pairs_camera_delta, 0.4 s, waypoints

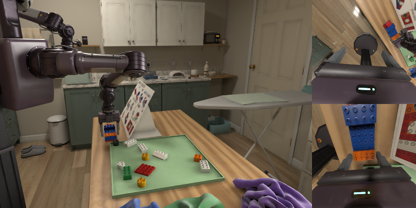R -250 160 1148, 1 96 27, 96 -8 25, 73. L -487 -194 1201, 1 96 27, 87 12 -48, 110. Base. Camera 497, -1 -96 -27

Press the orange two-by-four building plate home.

R: position x=+0 y=-13 z=-4 rotation rx=-0.4 ry=+0.1 rz=+0.1 | L: position x=+1 y=+1 z=+0 rotation rx=-0.1 ry=+0.0 rz=+0.1 | base forward=+0 left=+0 turn_left=+0.0
